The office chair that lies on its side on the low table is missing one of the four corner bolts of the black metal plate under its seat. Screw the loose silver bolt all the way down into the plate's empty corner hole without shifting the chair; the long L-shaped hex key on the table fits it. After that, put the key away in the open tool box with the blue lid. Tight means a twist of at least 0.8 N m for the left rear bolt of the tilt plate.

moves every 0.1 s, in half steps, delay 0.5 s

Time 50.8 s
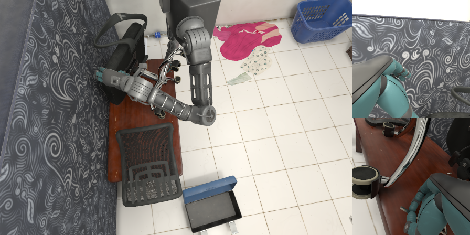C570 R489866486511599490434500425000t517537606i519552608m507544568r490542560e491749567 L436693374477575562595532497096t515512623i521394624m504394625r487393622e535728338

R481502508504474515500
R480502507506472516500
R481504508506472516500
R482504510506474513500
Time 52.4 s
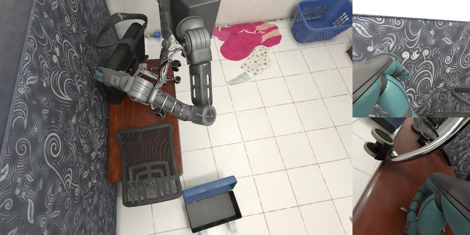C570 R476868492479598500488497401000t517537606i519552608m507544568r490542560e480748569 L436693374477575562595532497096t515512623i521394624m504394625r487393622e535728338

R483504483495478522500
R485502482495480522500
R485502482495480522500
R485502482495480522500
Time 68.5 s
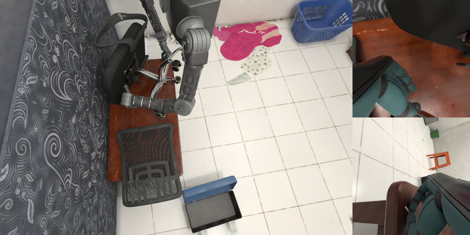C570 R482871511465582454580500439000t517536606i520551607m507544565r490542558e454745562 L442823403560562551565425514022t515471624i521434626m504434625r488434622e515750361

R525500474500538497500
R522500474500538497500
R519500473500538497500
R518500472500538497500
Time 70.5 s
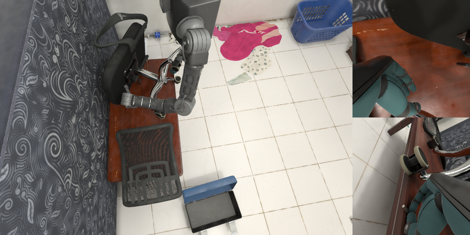C570 R495871490452587510477498403000t517536606i519552608m507544565r490542558e495756555 L443823403560562551565425514022t515471624i521434626m504434625r488434622e515750361

R489502515
R491502523
R496502532500498500500
R501502538500496500500
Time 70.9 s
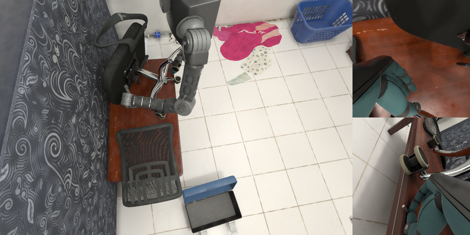C570 R495871490452587510477498403000t517536606i519552608m507544565r490542558e495756555 L443823403560562551565425514022t515471624i521434626m504434625r488434622e515750361

R505502540
R506502539500496503500
R508502538501494502500
R510502536500494500500
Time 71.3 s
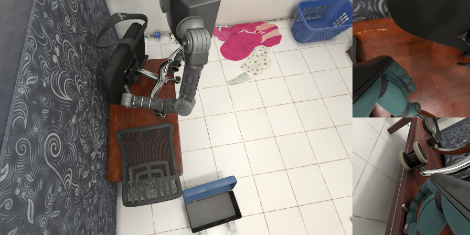C570 R494871492452587510476499403000t517536606i519552608m507544565r490542558e494755556 L443823403560562551565425514022t515471624i521434626m504434625r488434622e515750361

R511502538500494500500
R515502534500494500500
R519504523
R520504512
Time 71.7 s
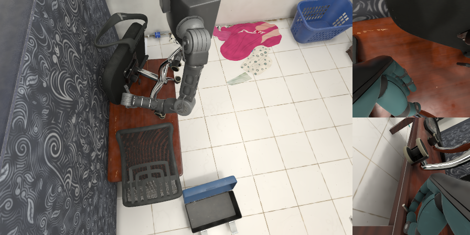C570 R495871500451587509479498402000t518536606i519552608m507544565r490542558e493753560 L443823403560562551565425514022t515471624i521434626m504434625r488434622e515750361

R517504501i500497498
R513502497t500502500m500500501
Ri500498499m500500502r500500501
Rr500500502
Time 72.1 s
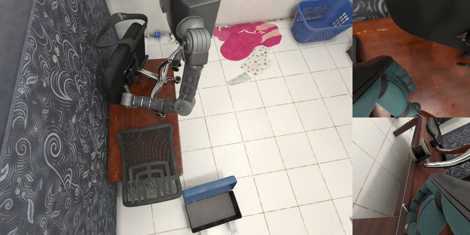C570 R498871506451587508482499402000t518537606i519552608m507544565r490542558e493752563 L442823403560562551565425514022t515471624i521434626m504434625r488434622e515750361

Rm500500502
Rt500502499i501497498
Rt500503499m499500500
R499498498i501496498m500500499r500500499
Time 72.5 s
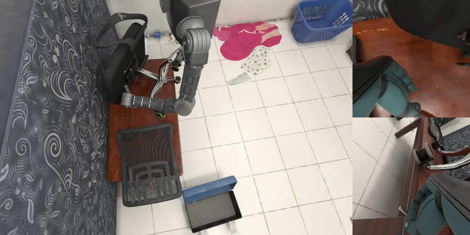C570 R501872507451587508483499402000t518539606i519551608m507544565r490542558e494752562 L443823403560562551565425514022t515471624i521434626m504434625r488434622e515750361

Ri500497498m500500498r500500498
Rt500502499i500498499m500500499r500500499
R500500500m500500501r500500501
R500498500 L501490507503502503500
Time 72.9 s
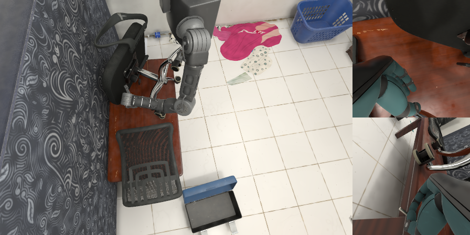C570 R501872507451587508483499402000t518539606i519551608m507544567r490542560e495752562 L443823403560562551565425514022t515471624i521434626m504434625r488434622e515750361

R500496500t500501499i500499499 L502474514505504506500
R500496500m500500501r500499501 L504456523509506511500
R500494500 L505444527513508513500
R500492500 L507438530514508514500
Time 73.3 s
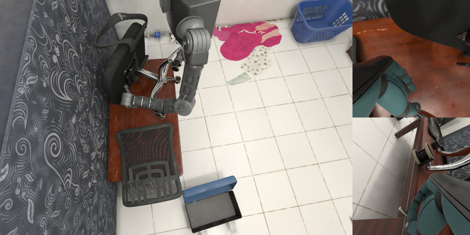C570 R501871506451587508483499402000t518539606i519550608m507544566r490542558e494752562 L443823403560562551565425514022t515471624i521434626m504434625r488434622e515750361

R500490500 L509436529514508514500
R497474500 L513436531516510516500
R496452498499500498500t500502500i500498499 L519438531517510514500
R473446489497502487500 L524444535517510514500
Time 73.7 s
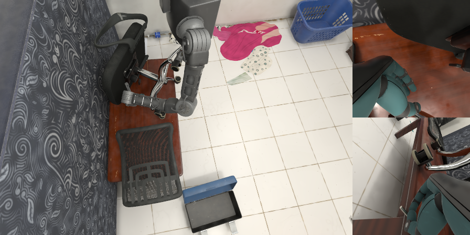C570 R501871506451587508483499402000t518539606i519551608m507544567r490541560e494752562 L443817406558563551569428509022t515471624i521434626m504434625r488434622e517749360

R442452478495506473500 L529450538516510513500
R414462465493506464500 L532460536513510513500
R411468462491506461500 L529470528511508509500
R413472461491506461500 L521484519508504506500
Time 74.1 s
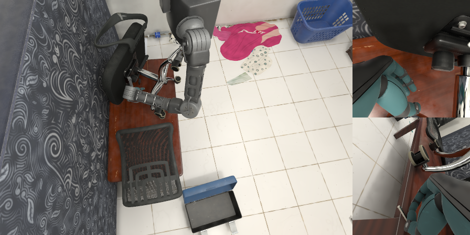C570 R501867506451587508483499402000t518539605i519551608m507544567r490541560e494750565 L445804412555564554577436497022t515471624i521434626m504434625r488434622e523748357

R417472463491508461500
R423474468492506465500
R436480473493506472500
R462488482496504483500t500501499
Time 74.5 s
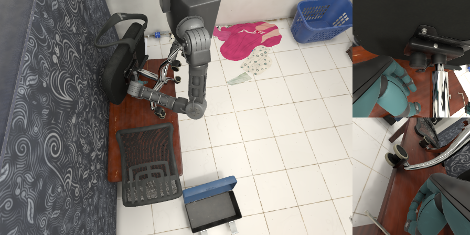C570 R489858501469595506479499402000t518539606i519551608m507544567r490541560e485743575 L451795420553563556582444486022t515471624i521434626m504434625r488434622e529746355

R486496493
R503500500500500497500
hold
hold
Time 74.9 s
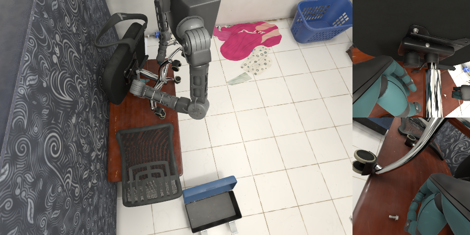C570 R474853494494600501474500403000t518539606i519551608m507544567r490541560e472739578 L453793421552563558583446483022t515471624i521434626m504434625r488434622e532745354

R497500500
hold
Rt500502500i500498500
Rt500497506i498506508m500500501
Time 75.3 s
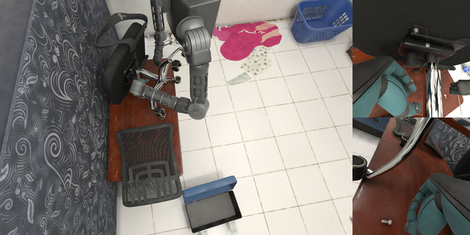C570 R471852493500600500473500404000t518539606i519551608m507544568r490541560e467738578 L453793421553563558583446483022t515471624i521434626m504434625r488434622e532745355

Rt499482516i496525517m500500502r500500501 L500500500
Rt497463518i496545516m500500505r500500503
Rt498458512i497543508m500500505r500499505
Rt500469503i500527500m500500505r500499505
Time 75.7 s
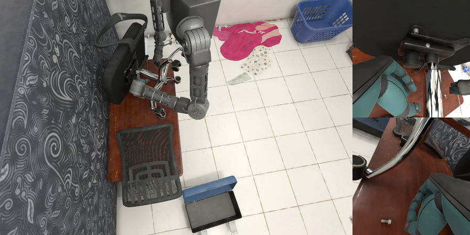C570 R471852493500600500473500404000t518539606i519551608m507544567r490541560e466738578 L453793421553563558583446483022t515471624i521434626m504434625r488434622e532745355

Rt500483498i501513497
Rt500491498r500500501
hold
hold
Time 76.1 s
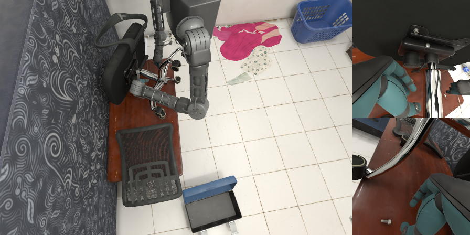C570 R471852493500600500473500404035t516514624i515585627m507544571r490541562e467738578 L453793421553563558583446483022t515471624i521434626m504434625r488434622e532745355

R500502500499498498500t500511501i500490501
R500506500500496497500t500514501i500488501
R500508500499496496500t500515501i500487501
R500510500499494496500t500512500i500489500
R503510500499494493500t500513500i500489500
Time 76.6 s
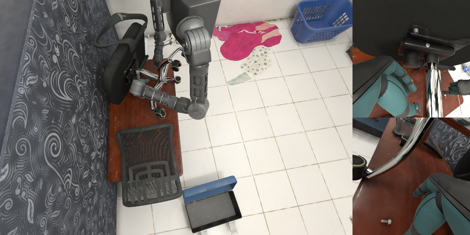C570 R471852493500600500473500404070t515488623i515604624m507544575r490540566e467738578 L453793421553563558583446483022t515471624i521434626m504434625r488434622e532745355

R502510499499492493500t500514500i500490500
R499510498499494493500t500512500i500490500
R500512500498494494500t500510500i500488500
R500512500499494496500t500509500i500488500
